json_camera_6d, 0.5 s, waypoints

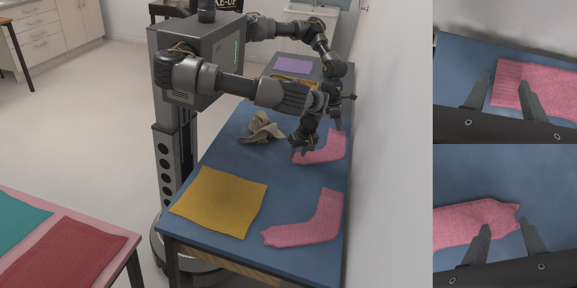R 344 43 1333, -7 68 73, -97 13 -22, 44. L 597 -89 1522, 34 83 44, -36 55 -76, 44. Base. Camera 1668, 2 -81 -59
{"right": {"position": [0.344, 0.043, 1.333], "rotation": [0.250, 0.721, -0.646, -0.966, 0.134, -0.223], "gripper": 0.044}, "left": {"position": [0.597, -0.089, 1.522], "rotation": [0.872, -0.097, -0.479, -0.355, 0.548, -0.758], "gripper": 0.044}, "base": [0.000, 0.000, 0.000]}

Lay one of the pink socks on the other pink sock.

{"right": {"position": [0.343, 0.067, 1.350], "rotation": [0.250, 0.720, -0.647, -0.966, 0.137, -0.221], "gripper": 0.044}, "left": {"position": [0.596, -0.065, 1.539], "rotation": [0.872, -0.099, -0.480, -0.355, 0.547, -0.758], "gripper": 0.044}, "base": [0.000, 0.000, 0.000]}
